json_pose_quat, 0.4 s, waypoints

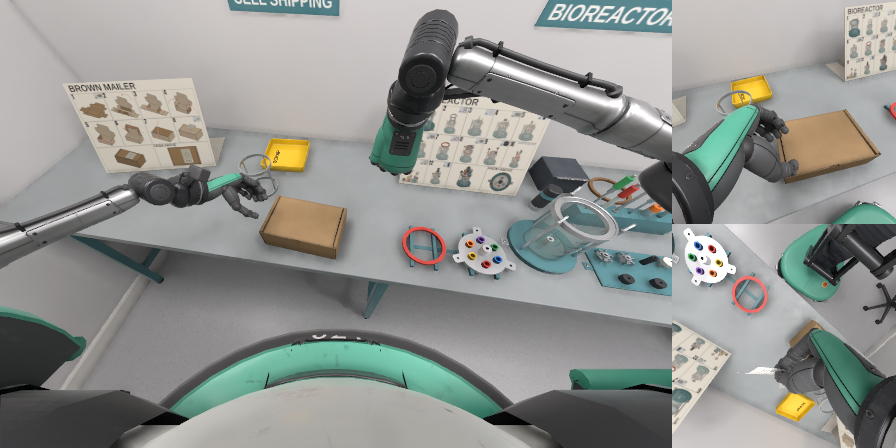R 467 -126 327, 80 -12 -58, -57 9 -81, 0, tips 15 39 124, 20 48 125, 5 49 124, -12 47 121, -28 49 109. L 453 204 167, -8 -54 -84, -99 14 0, 45, tips 15 -17 124, 21 -77 125, 4 -77 126, -12 -77 121, -27 -79 109. Base. Head 0 54. Camera 85 2 625, 56 0 -83, 0 -100 0
{"right": {"position": [0.467, -0.126, 0.327], "rotation": [0.301, -0.579, 0.675, -0.344], "gripper": 0.000, "thumb": [0.015, 0.039, 0.124], "index": [0.020, 0.048, 0.125], "middle": [0.005, 0.049, 0.124], "ring": [-0.012, 0.047, 0.121], "little": [-0.028, 0.049, 0.109]}, "left": {"position": [0.453, 0.204, 0.167], "rotation": [0.213, 0.628, -0.725, 0.184], "gripper": 0.045, "thumb": [0.015, -0.017, 0.124], "index": [0.021, -0.077, 0.125], "middle": [0.004, -0.077, 0.126], "ring": [-0.012, -0.077, 0.121], "little": [-0.027, -0.079, 0.109]}, "base": [0.000, 0.000, 0.000], "head": [0.000, 0.948]}

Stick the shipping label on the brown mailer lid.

{"right": {"position": [0.467, -0.127, 0.327], "thumb": [0.017, 0.051, 0.120], "index": [0.020, 0.047, 0.124], "middle": [0.005, 0.043, 0.121], "ring": [-0.012, 0.048, 0.121], "little": [-0.028, 0.048, 0.109]}, "left": {"position": [0.453, 0.203, 0.167], "rotation": [0.213, 0.628, -0.726, 0.184], "thumb": [0.014, -0.017, 0.124], "index": [0.021, -0.076, 0.125], "ring": [-0.013, -0.077, 0.121]}, "base": [0.006, 0.070, -0.036]}
